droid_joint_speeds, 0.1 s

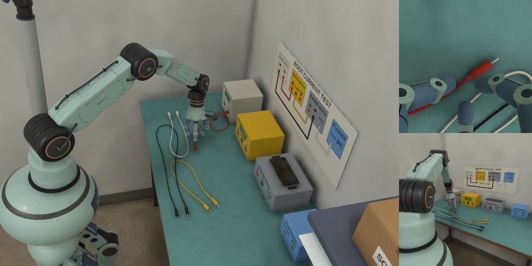R joints -30 56 70 -17 61 -155, 508 245 38, -8 -27 -96, -96 -23 14, 25, tips 0 -21 146, 17 10 146, -18 10 146. Torso joints 291. Base. Camera 220 -968 1119, 19 74 -65, 97 -23 2

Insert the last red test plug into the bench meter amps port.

[0.14, -0.26, 0.52, 0.10, -0.52, -0.12, 0.82, 0.000, 0.000, 0.000, 0.000, 0.000, 0.000, 0.000, 0.000, 0.000, 0.000, 0.000, 0.000, 0.00]
